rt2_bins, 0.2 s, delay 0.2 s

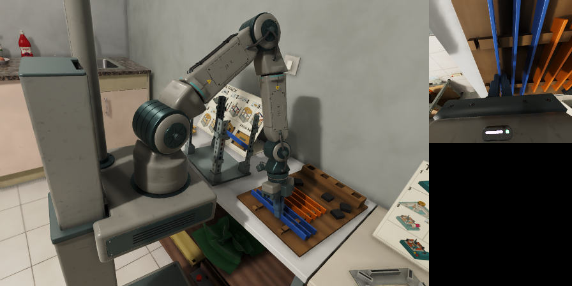R 422 -160 37, 1 -34 -94, 100 3 0, 4. Base. Camera -148 -513 604, 52 71 -47, 83 -54 11

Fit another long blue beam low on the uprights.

0 130 143 157 128 128 128 255 128 128 128
